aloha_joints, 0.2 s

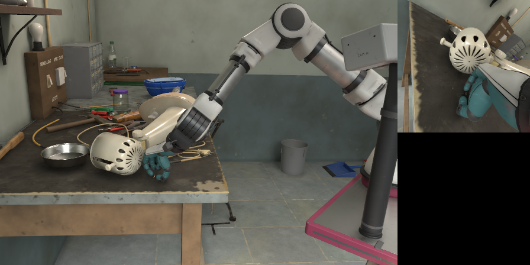R joints -22 48 32 99 83 -47 -62, 817 325 -3, 10 0 -100, 100 1 10, 7, tips 18 32 106, 18 63 107, 7 44 74, -10 40 66. Camera 87 989 457, 62 -73 -30, -76 -65 3
[-0.392, 0.843, 0.552, 1.729, 1.449, -0.813, -1.091, 0.07, 0.018, 0.032, 0.106, 0.018, 0.063, 0.107, 0.007, 0.044, 0.074, -0.010, 0.040, 0.066]

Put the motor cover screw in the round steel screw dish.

[-0.390, 0.837, 0.551, 1.738, 1.454, -0.815, -1.084, 0.10, 0.018, 0.032, 0.107, 0.017, 0.068, 0.109, 0.007, 0.044, 0.074, -0.010, 0.040, 0.066]
